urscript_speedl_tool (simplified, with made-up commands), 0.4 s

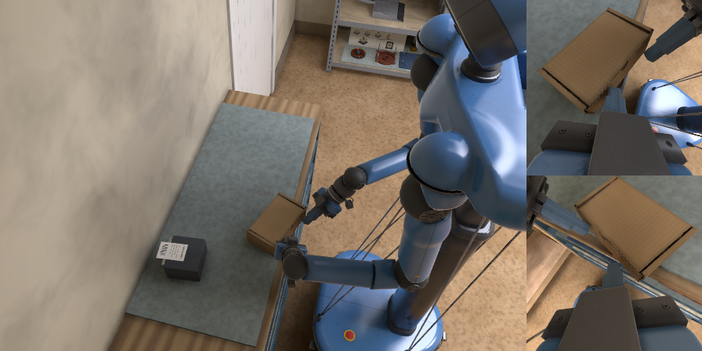R 156 1275 821, -66 70 -29, -40 0 92, 0. L 83 1273 730, -5 68 73, 98 16 -8, 0. Base. Camera 1336, 0 78 62, 100 0 0

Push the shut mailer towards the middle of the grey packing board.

right: speedl(in_tool([0.011, 0.030, 0.016, 0.00, 0.00, 0.00]), a=5)
right: rq_move(255)
left: speedl(in_tool([0.005, -0.019, 0.011, 0.00, 0.00, 0.00]), a=5)
left: rq_move(255)
set_base([0.000, 0.000, 0.000])
